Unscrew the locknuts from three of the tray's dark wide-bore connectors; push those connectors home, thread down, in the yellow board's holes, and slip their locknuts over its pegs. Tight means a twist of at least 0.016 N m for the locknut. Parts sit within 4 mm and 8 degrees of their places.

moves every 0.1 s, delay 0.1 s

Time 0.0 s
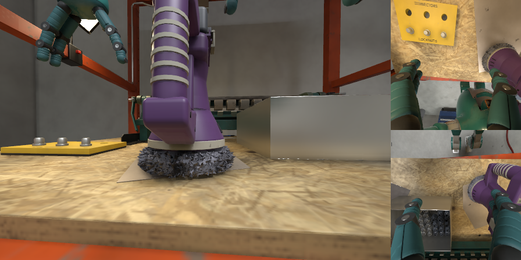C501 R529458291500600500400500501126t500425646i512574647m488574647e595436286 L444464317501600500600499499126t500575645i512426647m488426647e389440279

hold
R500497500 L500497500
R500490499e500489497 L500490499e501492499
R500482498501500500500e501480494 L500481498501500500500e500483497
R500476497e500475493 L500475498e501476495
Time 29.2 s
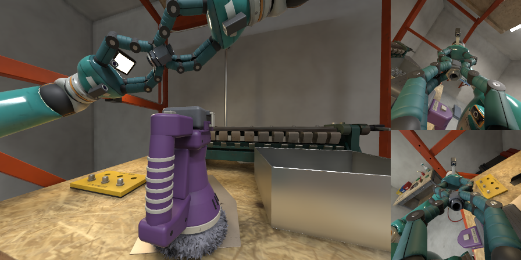C501 R486464312409537521537548579020t500480645i512515646m488519646e605445264 L478465313593467482467448421018t500518644i512484645m488481646e392516264

hold
L500500500500500500500t500496498i500501499m500506498
hold
Lm500506498
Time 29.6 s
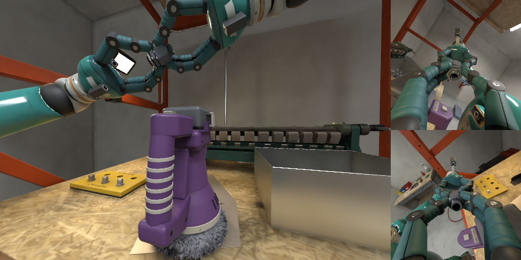C501 R486464312409537521537548579020t500480645i512515646m488519646e605445264 L478465313593467482467449421019t500518645i512484645m488481647e392516264

Lt500495499i500501500
L500500500500500500500
hold
hold
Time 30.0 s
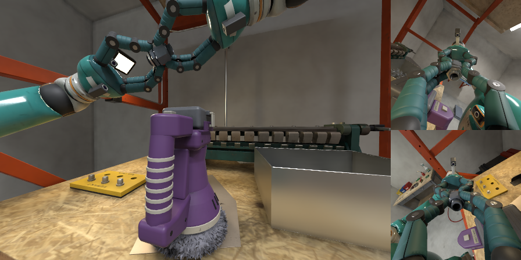C501 R485464312409536521537548580020t500480645i512515646m488519646e605445264 L478465313593467482467450420020t500518645i512484645m488479647e392516264

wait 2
Lt500498499i500501500m500504499
Lt500501500i500499500m500499500
Lt500502500i500498500m500498500
Lt500503500i500497500m500497500
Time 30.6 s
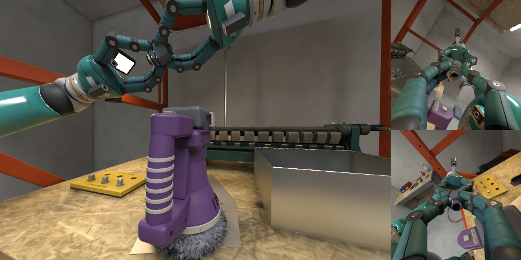C501 R485464312409536521537547580020t500481645i512515646m488519646e605445264 L478465313593467482467449421021t500520645i512483646m488479647e392516264

Lt500504500i500496500m500496500
Lt500505500i500494500m500496500
Li500494501m500498500
hold
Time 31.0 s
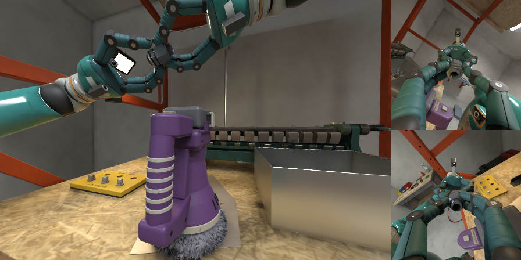C501 R485463312409536521537547580020t500480645i512515646m488519646e605445264 L478465313593467482467449421030t500524645i512479646m488475647e392516264

hold
Lt500501500
Li500499500
hold
L500501499
L501502499499501500500
L498503500
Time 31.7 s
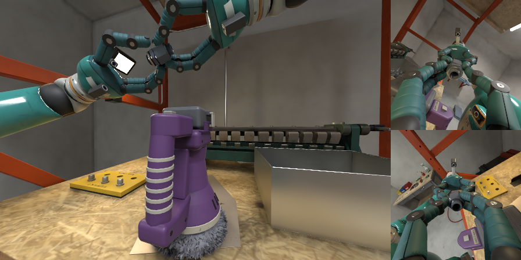C501 R485464312409536521537547580020t500480645i512515646m488519646e605445264 L478465313593467482467449421035t500526645i512475647m488474647e392516264

L492504501499501500500
L489504501
L491503502
L495501501
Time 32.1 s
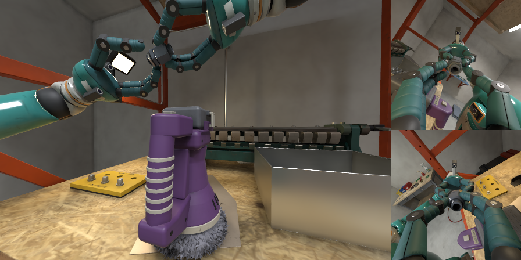C501 R485464312409536521537547580020t500480645i512515646m488519646e605445264 L475467313593467482466448422035t500526645i512475647m488474647e391517263

L498500501
hold
L500500500
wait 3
L502500499502499500500
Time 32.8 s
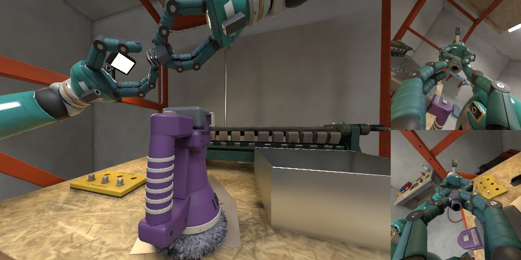C501 R485464312409536521537547580020t500480645i512515646m488519646e605445264 L474467314593467481466448422035t500526645i512475647m488474647e391517262

L504499499503499499500t500497500i500504500m500505499
R500500500501500500500 L504498499502499499500t500496500i500505500m500506499
L504499499m500505500
L502500499501500500500t500496500i500505500m500504500
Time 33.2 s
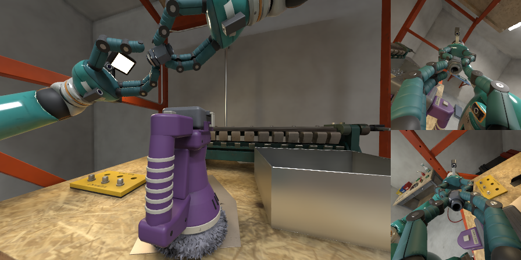C501 R485464312409536521537547580020t500480645i512515646m488519646e605445264 L475467313592467482466451420030t500524645i512477647m488477646e392517263

Lt500496500i500505500m500504500
Lt500496500m500504500
Lt500501500i500501500m500501500
Lt500497499i500503499m500502499
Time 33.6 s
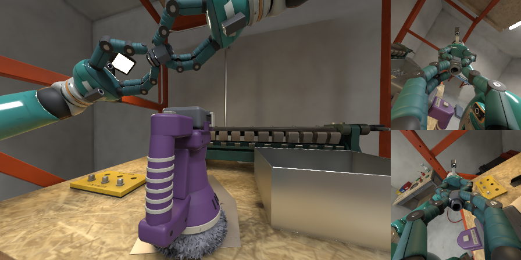C501 R485464312409536521537547580020t500480645i512515646m488519646e605445264 L475467313592467482466451419023t500521645i512481647m488482647e392517263

Lt500495498i500504498m500503498
R500500500502499499500 L500499500498501500500m500503499
R500500500511496497500 L500499500489504502500t500494498i500505498m500504499
R500500500522492495500 L500500500477508505500t500495499
R500500500536486492500 L500499500463513508500m500506499
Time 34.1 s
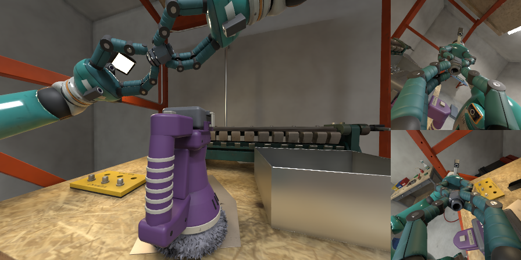C501 R485464312409536521534536587020t500480645i512515646m488519646e605446264 L475467313592467481464441428019t500518644i512482646m488481646e392517263

R500500501547482490500e502515506 L500499501453517511500t500496499i500505499m500507498e486476501
R500500501552481489500 L500499501449519512500t500495499
R500500501554481488500 L501499500447519511500t500495498m500507498
R500501501553481488500 L501500500447519511500t500498500i500502500m500504499
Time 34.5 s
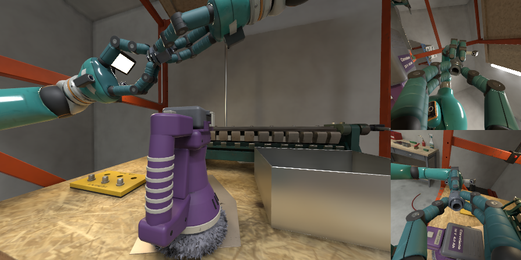C501 R485463311409535522509465593020t500480645i512515646m488519646e606452267 L475466314592468480466406494018t500518645i512483646m488483646e387508263

R499501501552480488500e500519507 L501500500448519512500t500498499m500503499e493475502
R499500501553480488500 L501500500447520512500
R499500501553481489500 L502500500447519511500
R499501501553480489500e498518506 L502501500447519512500
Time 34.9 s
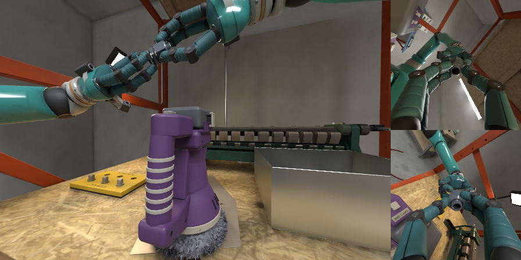C501 R486464312409534522476411538020t500480645i512515646m488519646e606461269 L476466314592467478491430571018t500519645i512484646m488484646e384498264

R499500501553480488500 L502500499447520512500t500496499m500501500
R499500501553481488500 L502501499447520511500e498479502
R499501501552480489500 L502502499447519511500
R499500500553480489500e495515506 L502501499448519512500t500495499i500502499m500503499
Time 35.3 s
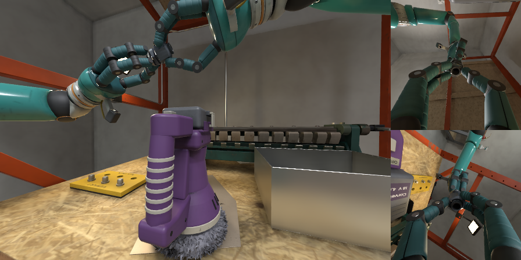C501 R486464312408533521461419456020t500480645i512515646m488519646e606468272 L476467314591465478525503597018t500519645i512485646m488483646e382490265

R498499500553480488500 L502501499447520512500
R498499500553480488500 L502501498447520512500
R498499500553480489500e494511504 L502501498447519512500
R498500500553480489500 L502501498447519512500
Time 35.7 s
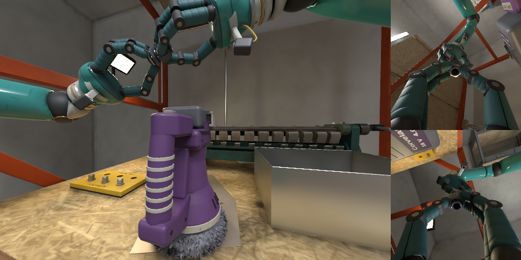C501 R486464312408534519475485404020t500480645i512515646m488519646e603475274 L476467314591464479542574553017t500517645i512485645m488482646e382483265

R498499500553480488500 L502500498447520512500t500498500m500506499
R498500500553480488500e494508504 L502501498447520512500e501483501
R498499500550481489500 L502500498450518511500
R498499499542484491500 L502500498458515509500t500498499
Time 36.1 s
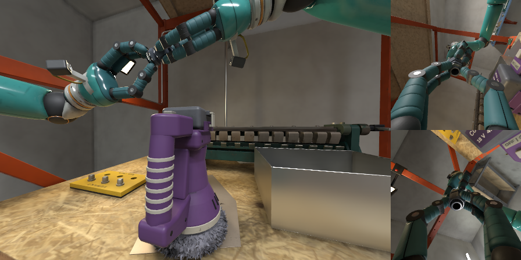C501 R486464312408535519507561421020t500481645i512515646m488519646e601479276 L476467314591464480530591472017t500517645i512485645m488482646e381476264

R497500499530488494500 L502500498470511507500
R497500500517494497500 L502500499483507504500
R498500500506498499500
hold
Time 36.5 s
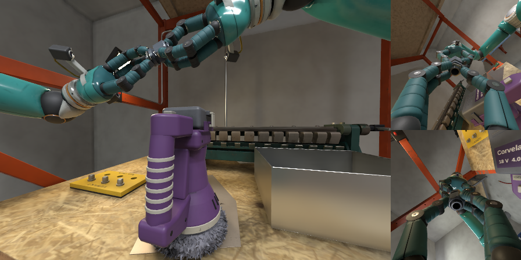C501 R486464312408536519523584451020t500481645i512515646m488519646e600481277 L476467314591464481517575436017t500517645i512485645m488482646e381473264

hold
L501500499i500501500m500504499
L500501499t500499500m500501500
Lt500501500i500499500m500499500
Lt500503500i500498500m500498500
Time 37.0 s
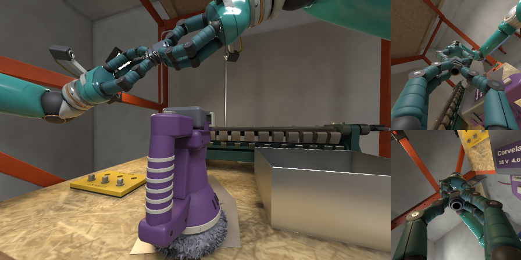C501 R486464312409536519523584451020t500481645i512515646m488519646e600481277 L476468314591464481517575436017t500518645i512485646m488482646e381473264

L503500499t500504500i500496500m500497500
L505499499t500505500i500495500m500496500
L506498498t500507501i500490501m500492500
L507498498t500498501i500496502m500502500
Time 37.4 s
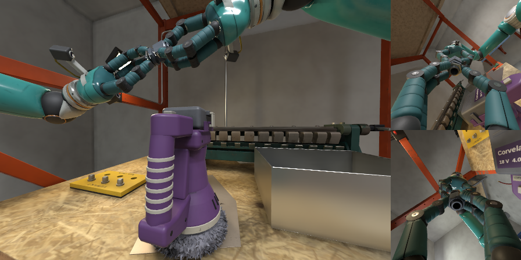C501 R486464312408536519523584451020t500481645i512515646m488519646e600481277 L476468313591464481517575436024t500521645i512482645m488479647e381473264

Lt500497500i500500502
L504498499t500493499i500503501m500508499
Li500505499
Lt500494498i500506498m500506498
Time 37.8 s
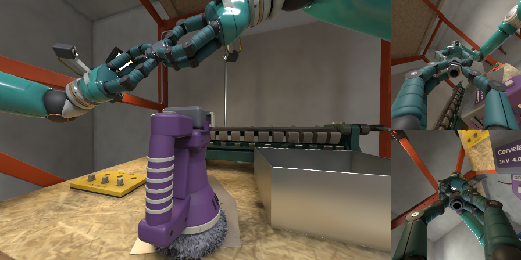C501 R485464312408535519523584451019t500481645i512516646m488519646e600481277 L478467313591464481517575436024t500521645i512479647m488479647e382473265

Lt500494498i500506498m500506498
Li500506499
Lt500494498
R500500500498501500500 L500500500502499500500m500506499
R500500500490504502500 L500501500511496498500
R500500500479508505500e503495498 L501501500522492495500t500493498
